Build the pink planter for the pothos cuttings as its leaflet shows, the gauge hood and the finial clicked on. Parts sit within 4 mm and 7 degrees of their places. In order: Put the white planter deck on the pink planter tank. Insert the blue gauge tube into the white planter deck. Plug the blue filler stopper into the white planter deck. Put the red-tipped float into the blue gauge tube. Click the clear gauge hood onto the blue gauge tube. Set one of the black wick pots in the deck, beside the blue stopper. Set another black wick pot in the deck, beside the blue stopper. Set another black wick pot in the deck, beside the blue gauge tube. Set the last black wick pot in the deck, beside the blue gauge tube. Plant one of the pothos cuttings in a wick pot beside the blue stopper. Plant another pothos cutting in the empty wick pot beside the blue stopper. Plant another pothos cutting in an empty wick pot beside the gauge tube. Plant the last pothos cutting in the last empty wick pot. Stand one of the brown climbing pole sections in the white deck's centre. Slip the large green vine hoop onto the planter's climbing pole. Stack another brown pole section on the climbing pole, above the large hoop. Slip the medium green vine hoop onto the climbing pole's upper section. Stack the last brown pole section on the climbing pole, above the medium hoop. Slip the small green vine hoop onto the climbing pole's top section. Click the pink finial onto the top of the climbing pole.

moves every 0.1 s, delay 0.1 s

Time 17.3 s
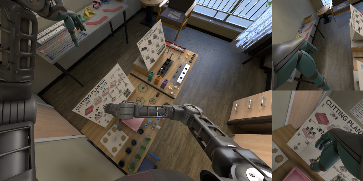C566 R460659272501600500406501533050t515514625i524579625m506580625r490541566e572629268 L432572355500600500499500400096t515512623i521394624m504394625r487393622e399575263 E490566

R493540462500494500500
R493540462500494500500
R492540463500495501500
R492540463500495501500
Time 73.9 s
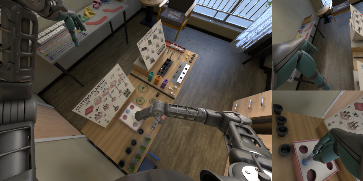C566 R507685271500600500402500480000t515540625i524554626m506551626r490540566e615616257 L432573355500600500499500400096t515512623i521394624m504394625r487393622e399575263 E490566

Rt500509496i499496498m500495497r500500497
hold
Rt500504499i500499500m500498499r500500497
Rr500500497
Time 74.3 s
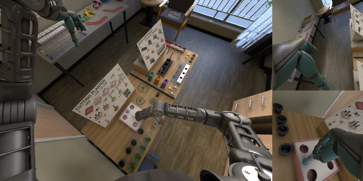C566 R507686271500600500402500480000t515543624i523552625m506550625r490540563e615616257 L432573355500600500499500400096t515512623i521394624m504394625r487393622e399575263 E490566

R500501500
R500503500r500501498
R500505500i499498499
R500507500t500506498r500501500
